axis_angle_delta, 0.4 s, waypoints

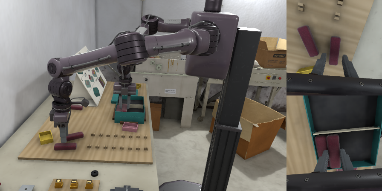R 415 94 86, -1 1 -100, -96 -27 1, 28. L 556 422 71, 0 0 -100, -40 92 0, 38. Base. Camera 85 1108 592, 21 -90 -38, -97 -25 6

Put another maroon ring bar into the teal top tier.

right position: 0.0 0.0 0.0; rotation: 0.16 -0.20 0.97 0.2; gripper: 4.3
left position: 0.0 0.0 0.0; rotation: 0.14 -0.99 -0.07 0.3
base: 0.0 0.0 0.0
